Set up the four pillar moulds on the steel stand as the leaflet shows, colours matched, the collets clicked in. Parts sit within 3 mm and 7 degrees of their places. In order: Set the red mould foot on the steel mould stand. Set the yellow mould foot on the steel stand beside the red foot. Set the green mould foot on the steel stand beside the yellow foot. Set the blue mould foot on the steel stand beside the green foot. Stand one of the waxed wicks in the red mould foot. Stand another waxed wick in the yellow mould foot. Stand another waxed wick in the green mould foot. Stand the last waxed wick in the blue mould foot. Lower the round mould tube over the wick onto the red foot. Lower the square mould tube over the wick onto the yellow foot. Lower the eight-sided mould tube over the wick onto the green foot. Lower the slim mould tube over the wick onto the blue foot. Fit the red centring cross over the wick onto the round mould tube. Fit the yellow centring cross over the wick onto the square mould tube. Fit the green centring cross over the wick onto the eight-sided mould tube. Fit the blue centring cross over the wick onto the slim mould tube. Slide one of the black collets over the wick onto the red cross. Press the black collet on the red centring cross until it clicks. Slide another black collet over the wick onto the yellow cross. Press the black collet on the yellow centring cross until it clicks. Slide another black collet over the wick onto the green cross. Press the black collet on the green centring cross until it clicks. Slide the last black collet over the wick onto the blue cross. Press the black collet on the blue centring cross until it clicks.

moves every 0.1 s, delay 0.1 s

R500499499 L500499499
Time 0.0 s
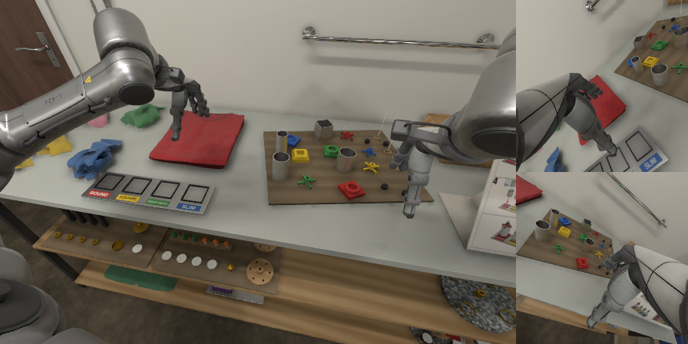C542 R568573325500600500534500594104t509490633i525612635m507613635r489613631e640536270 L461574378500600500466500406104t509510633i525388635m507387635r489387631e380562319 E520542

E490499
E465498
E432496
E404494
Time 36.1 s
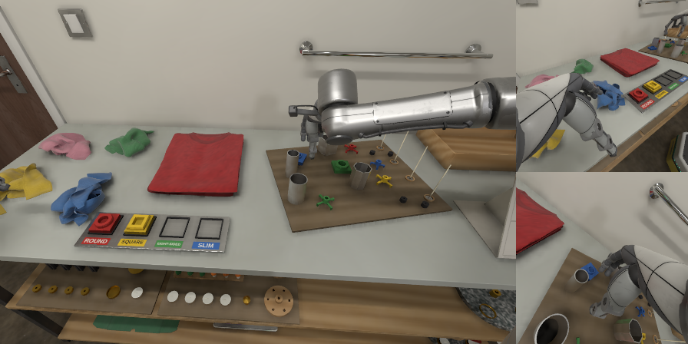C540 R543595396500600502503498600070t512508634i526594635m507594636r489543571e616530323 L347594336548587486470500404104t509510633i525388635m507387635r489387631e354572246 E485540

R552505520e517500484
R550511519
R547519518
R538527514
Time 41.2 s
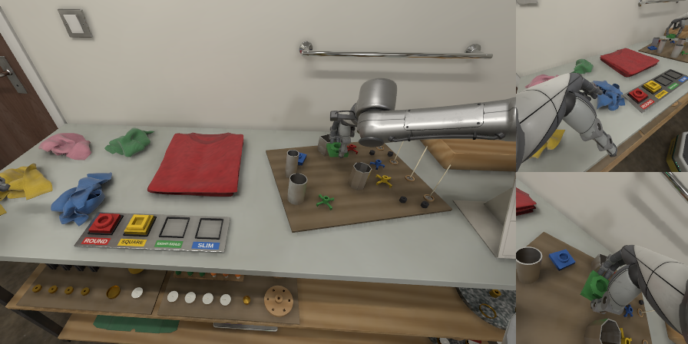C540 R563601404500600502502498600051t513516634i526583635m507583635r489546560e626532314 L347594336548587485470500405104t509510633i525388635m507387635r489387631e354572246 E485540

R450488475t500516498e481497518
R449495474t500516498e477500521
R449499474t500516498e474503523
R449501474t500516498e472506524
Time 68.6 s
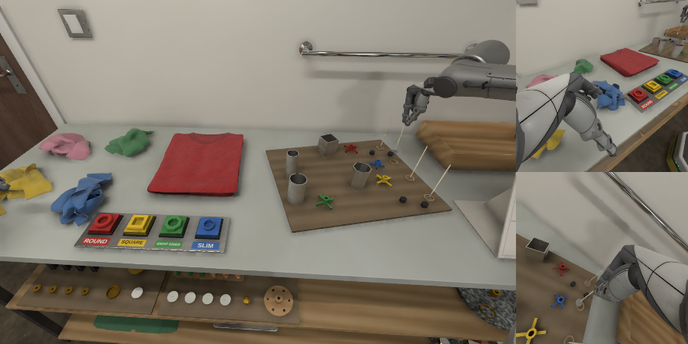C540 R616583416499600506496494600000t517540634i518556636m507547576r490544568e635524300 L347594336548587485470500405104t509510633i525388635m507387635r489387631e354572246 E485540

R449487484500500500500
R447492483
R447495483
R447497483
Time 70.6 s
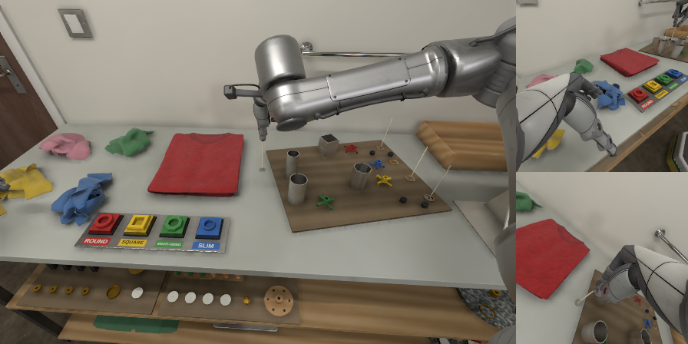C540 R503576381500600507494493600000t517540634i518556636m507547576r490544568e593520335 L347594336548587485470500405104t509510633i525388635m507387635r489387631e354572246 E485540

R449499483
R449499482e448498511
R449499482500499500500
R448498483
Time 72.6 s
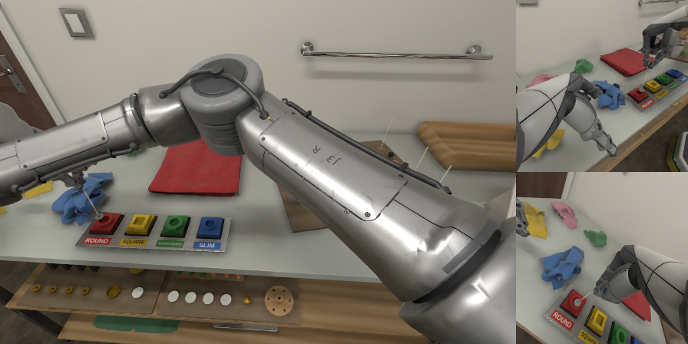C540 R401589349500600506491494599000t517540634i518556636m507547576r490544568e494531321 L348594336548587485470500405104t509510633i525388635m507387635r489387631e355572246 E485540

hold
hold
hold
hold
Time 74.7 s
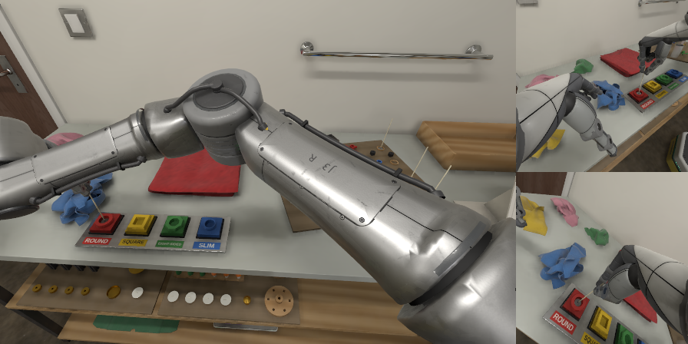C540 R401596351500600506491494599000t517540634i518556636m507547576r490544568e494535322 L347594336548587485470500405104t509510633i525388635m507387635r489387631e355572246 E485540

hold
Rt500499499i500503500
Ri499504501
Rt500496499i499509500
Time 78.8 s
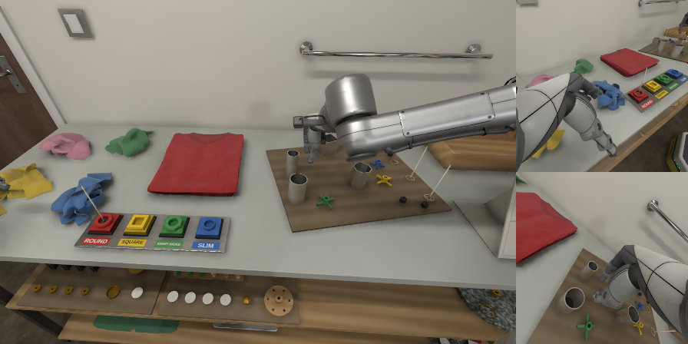C540 R539589378499600506494494600011t515532634i516570636m507547580r490543571e623523315 L347594336548587486470500405104t509510633i525388635m507387635r489387631e354572246 E485540

R555499511500501500500
R555499510
R555499510
R555499510
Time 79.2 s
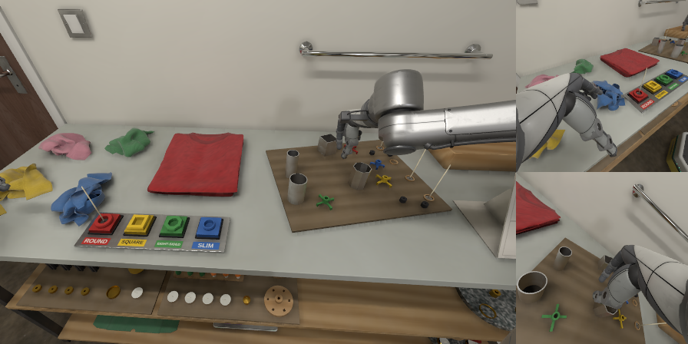C540 R563589383499600506495494600011t515532634i516570636m507547580r490543571e635523300 L347594336548587486470500404104t509510633i525388635m507387635r489387631e354572246 E485540

R555499510
R555499510501501499500
R554498510
R554498510500501500500
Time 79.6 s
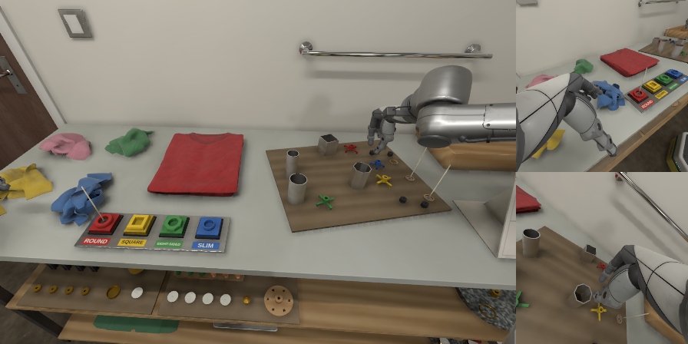C540 R586589388499600506495494600011t515532634i516570636m507547580r490543571e641522289 L347594336548587486470500404104t509510633i525388635m507387635r489387631e354572246 E485540

R554498510
R555499510
R553499510
R549499509
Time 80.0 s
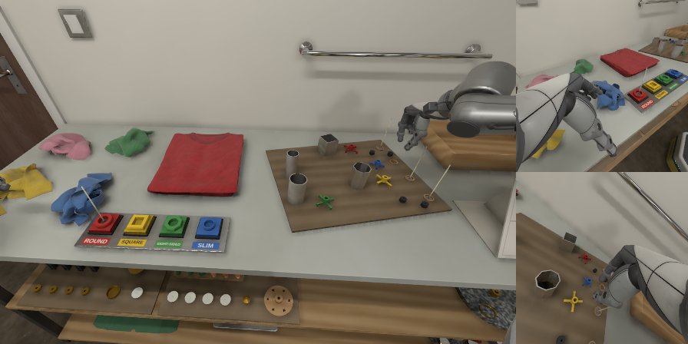C540 R610589393499600506495494600011t515532634i516570636m507547580r490543571e643521283 L347594336548587486470500404104t509510633i525388635m507387635r489387631e354572246 E485540

R540499507
R528498504
R516498502
hold
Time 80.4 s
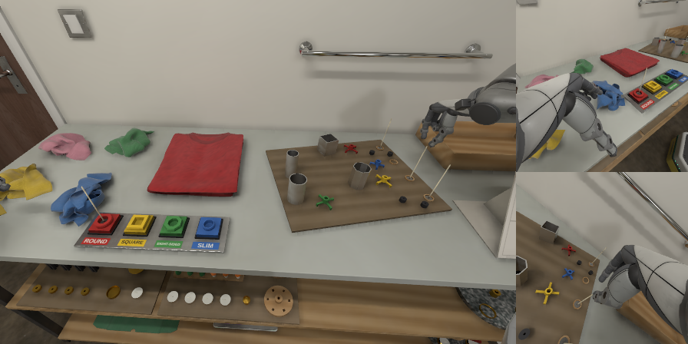C540 R627589396499600506496494600011t515532634i516570636m507547580r490543571e643521282 L347594336548587486470500404104t509510633i525388635m507387635r489387631e354572246 E485540

R501499499
hold
hold
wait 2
R498500499
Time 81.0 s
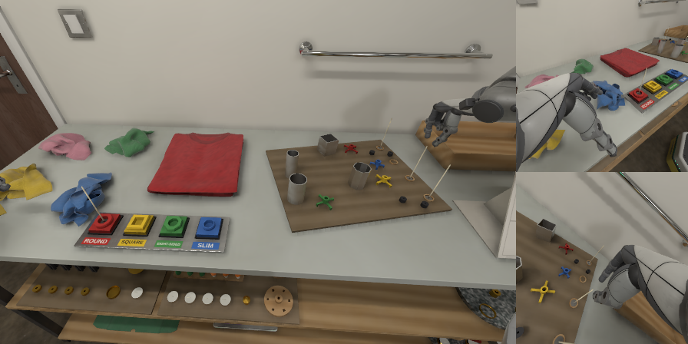C540 R629589396500600506496494600011t515532634i516570636m507547580r490543571e643521282 L347594336548587485470500405104t509510633i525388635m507387635r489387631e354572246 E485540

hold
hold
hold
R499505498i500499500
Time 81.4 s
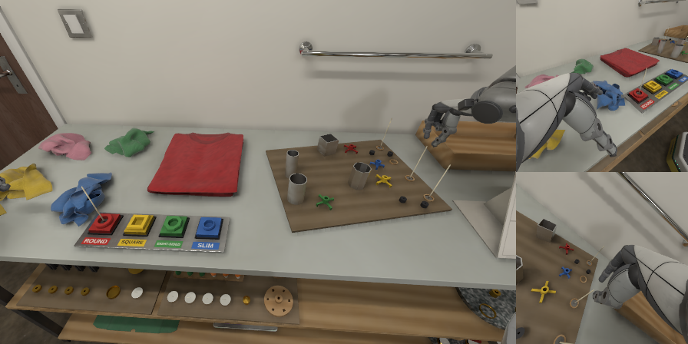C540 R628589396500600506496494600011t515532634i516570636m507547580r490543571e643521282 L347594336548587485470500404104t509510633i525388635m507387635r489387631e354572246 E485540

R498511498t500502499i500497499m500500499r500500499
R499517499t500501500i500498500m499500500r499500500
R500520499t500501500i500498500
R500515499501501500500t500501500i500498500m500500499r500500499
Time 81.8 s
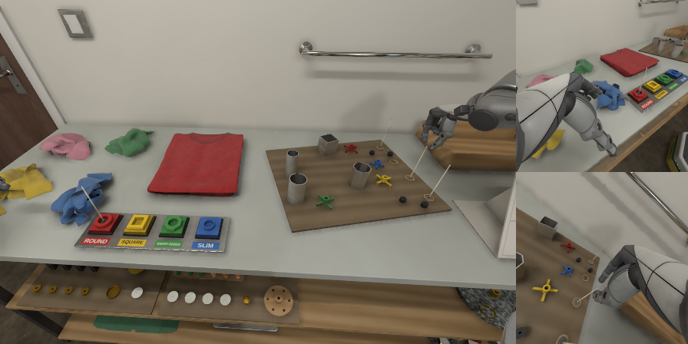C540 R628594396500600506496494600009t516533634i517568635m507547579r489543571e643522283 L347594336548587485470500404104t509510633i525388635m507387635r489387631e354572246 E485540

R500509498t500499500i500499500m500500501r500500501
R500503498t500501500i500498500r501500500
Rt500501500m500500499r500500499
Rt500499500i499500500m500501500r500500501
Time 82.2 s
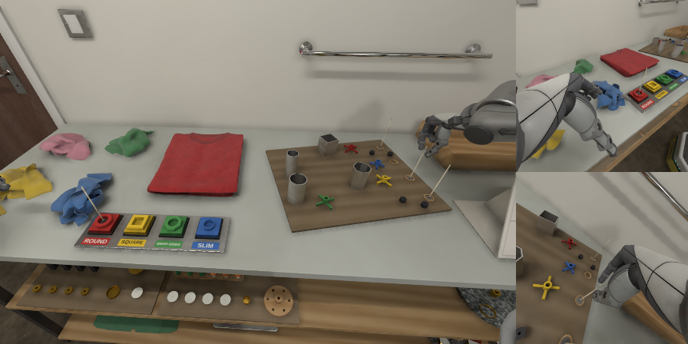C540 R628599396500600506497494600008t516533634i517567635m507547580r489543571e643523284 L347594336548587485470500405104t509510633i525388635m507387635r489387631e354572246 E485540

Rt500500501i500502500r500500501
Ri500502500m500500501
R501500499t500501500
R502500499
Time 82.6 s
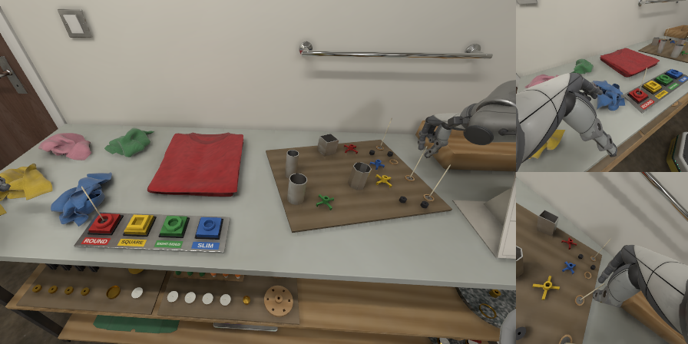C540 R628599396500600506497494600008t516533635i517568635m507547580r489543572e643523284 L347594336548587485470500404104t509510633i525388635m507387635r489387631e354572246 E485540

R502500499
hold
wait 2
Rt500503500i500497500
Rt501504500i500495500
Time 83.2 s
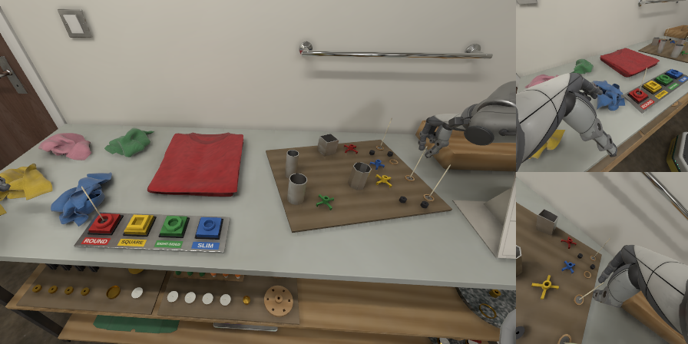C540 R629599396500600506497494600007t516534634i517568635m507547580r489543572e643523284 L347594336548587485470500404104t509510633i525388635m507387635r489387631e354572246 E485540

hold
Rt501504500i501495500
Ri501495500
Rt501503500i501495500
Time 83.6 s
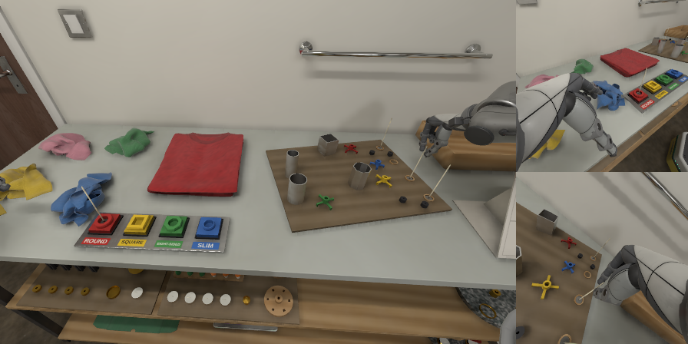C540 R629599396500600506497494600001t516538634i517562636m507547580r489543572e643523284 L347594336548587485470500405104t509510633i525388635m507387635r489387631e354572246 E485540

Rt500503500i500495500
Rt500503501i500496500
Rt500504500
Rt500502499i501496499m500500499r500500499
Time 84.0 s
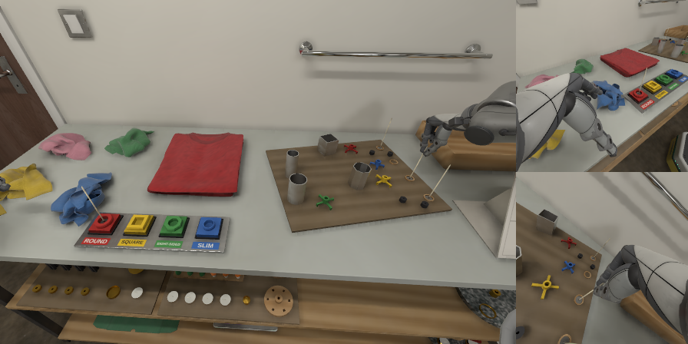C540 R629599396500600506497494600000t517541635i518558636m507547580r489543572e643523284 L347594336548587485470500405104t509510633i525388635m507387635r489387631e354572246 E485540

Rm500500498r500500498
Rm500500497r500500497
Rt500503499
R500495499i500498499m500500498r500501498
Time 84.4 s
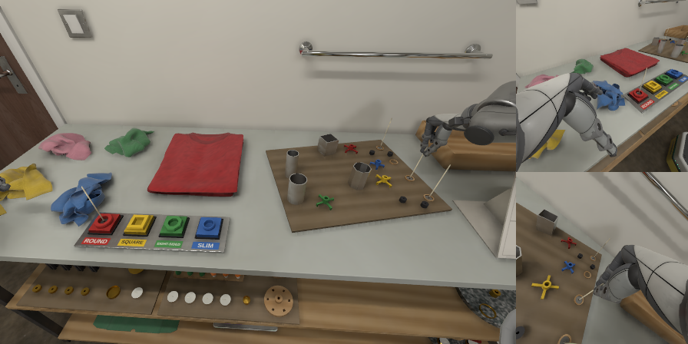C540 R629599396500600506497494600000t517540634i518556636m507547578r489544570e643523284 L347594336548587485470500404104t509510633i525388635m507387635r489387631e354572246 E485540

R500487499
R495477499
R488468498
R476464497
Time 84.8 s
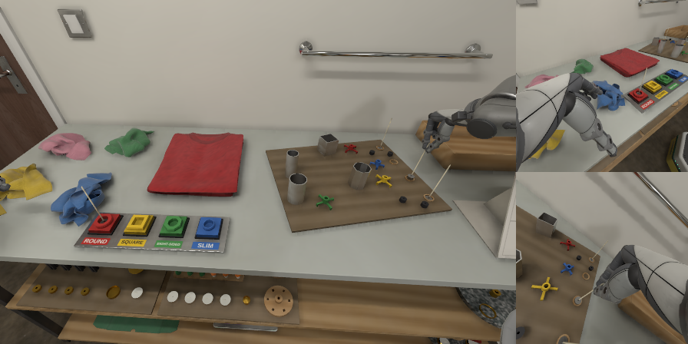C540 R628594396500600506497493600000t517541634i518557636m507547576r489544568e643522282 L347594336548587485470500405104t509510633i525388635m507387635r489387631e354572246 E485540

R463468496500499500500
R453474495
R448481494
R446487494
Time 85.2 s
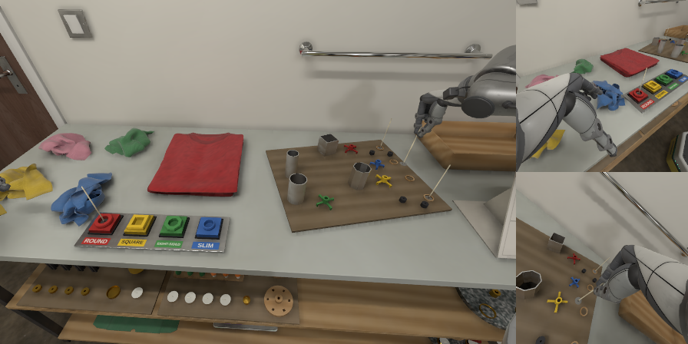C540 R613581395500600507496493600000t517541634i518557636m507547576r489544568e643521282 L347594336548587485470500405104t509510633i525388635m507387635r489387631e354572246 E485540

R446491495
R446494494
R445496494500499500500e488499525
R445498494
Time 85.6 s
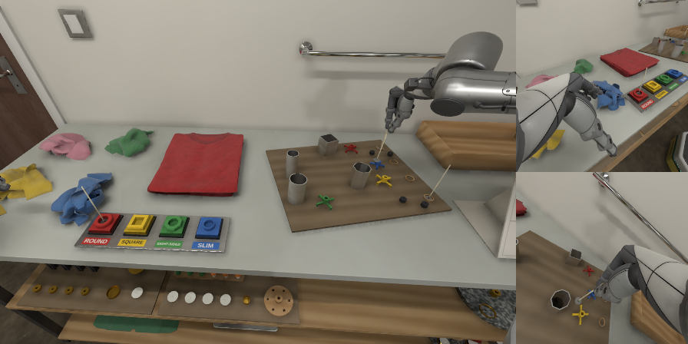C540 R590577393500600507496493600000t517541634i518557636m507547576r489544568e641521289 L347594336548587485470500405104t509510633i525388635m507387635r489387631e354572246 E485540

R444498494
R445499493499499501500
R445499493
R446499491
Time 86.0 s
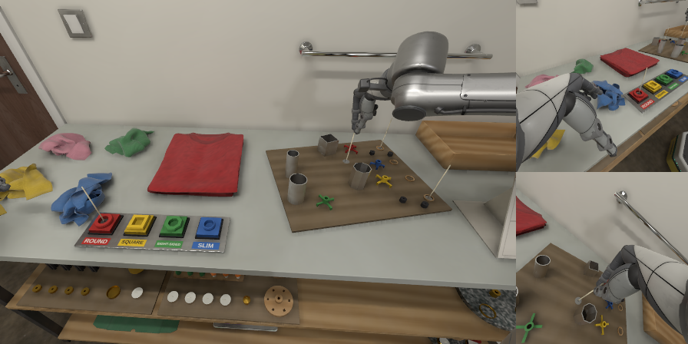C540 R566576390500600506495494600000t517541634i518557636m507547576r489544568e634522301 L347594336548587485470500405104t509510633i525388635m507387635r489387631e354572246 E485540

R446499490500499500500e473502534
R446499490e470500534
R446499489e467501534
R446499488e464501533
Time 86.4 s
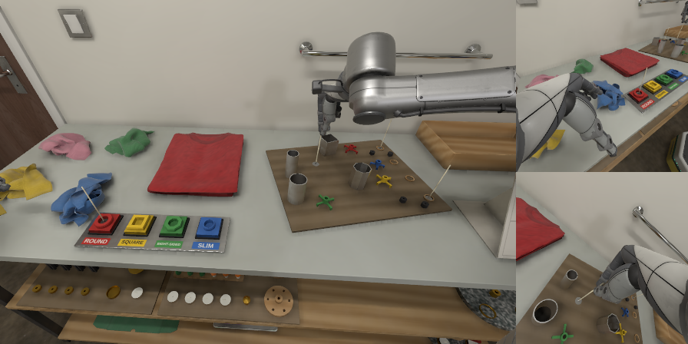C540 R542576387500600506494494600000t517541634i518557636m507547576r489544568e624522314 L347594336548587485470500405104t509510633i525388635m507387635r489387631e354572246 E485540

R447499488e463501531
R447499487500499501500e458501530
R447499486e456501528
R448499484501499500500e454501526
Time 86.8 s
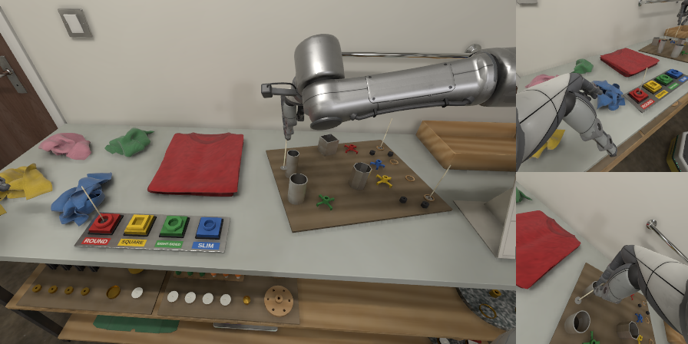C540 R519576382499600506494494600000t517541634i518557636m507547576r489544568e608522328 L347594336548587485470500405104t509510633i525388635m507387635r489387631e354572246 E485540

R448499484e453500523
R448498483e452498520
R449499482e450498517
R449499481500499501500
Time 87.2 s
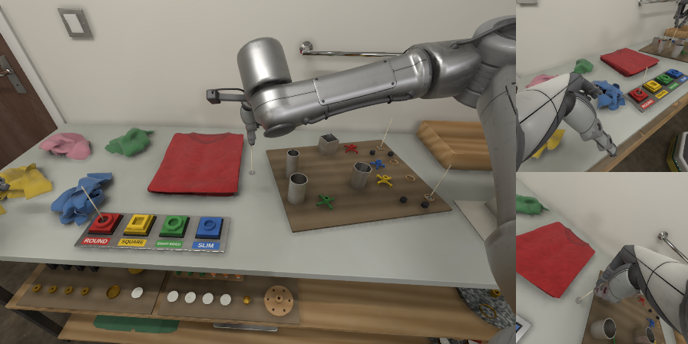C540 R496576375500600507493493600000t517541634i518557636m507547576r489544568e588521337 L347594336548587485470500405104t509510633i525388635m507387635r489387631e354572246 E485540

R450500480
R450499480
R450499480e445497504
R450499479500499500500
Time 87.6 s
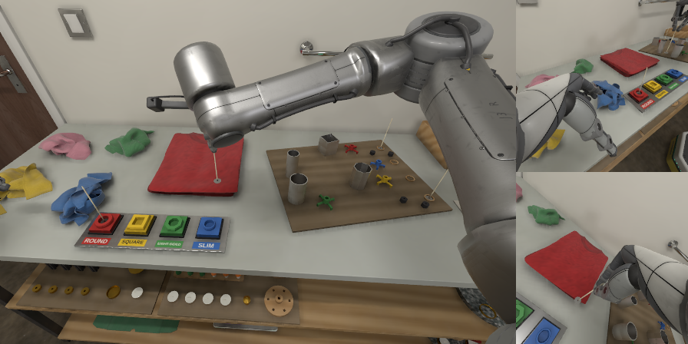C540 R473576367499600507492493599000t517541634i518557636m507547576r489544568e566521342 L347594336548587485470500405104t509510633i525388635m507387635r489387631e354572246 E485540

R450500478
R450502479
R450504480
R451507480e448506490
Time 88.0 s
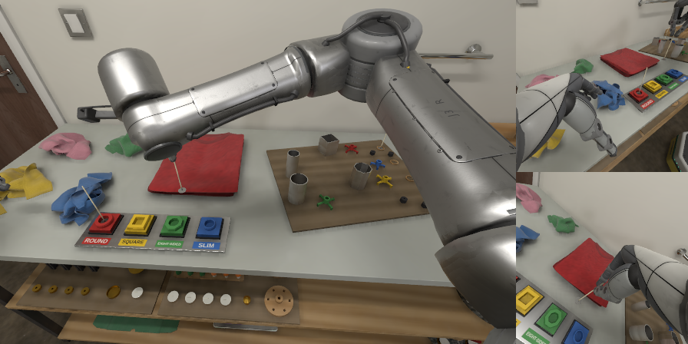C540 R451577359500600506492494599000t517541634i518557636m507547576r489544568e543521342 L347594336548587485470500405104t509510633i525388635m507387635r489387631e355572246 E485540

R452511479e448507487
R457517481e454512487
R466523485501499501500
R479524491
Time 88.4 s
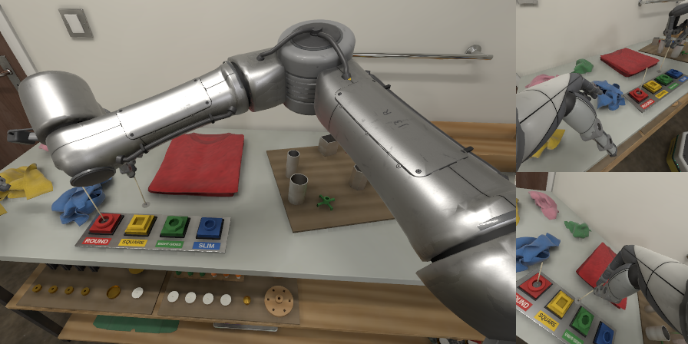C540 R430582350500600506492494599000t517541634i518557636m507547576r489544568e522524337 L347594336548587485470500405104t509510633i525388635m507387635r489387631e355572246 E485540

R491520496500500501500
R498512498
R501504499
R502500499
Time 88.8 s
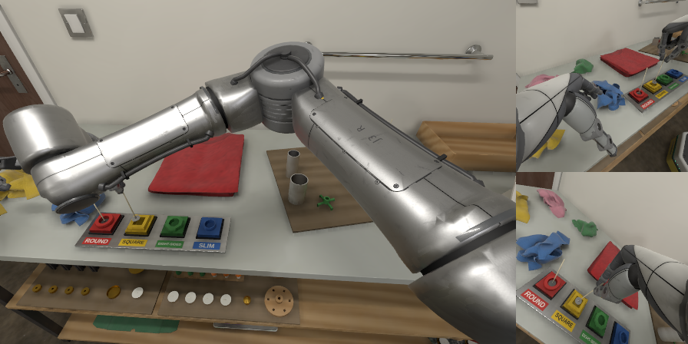C540 R424591348500600506491494599000t517541634i518557636m507547576r489544568e515530335 L347594336548587485470500405104t509510633i525388635m507387635r489387631e355572246 E485540

hold
hold
hold
hold
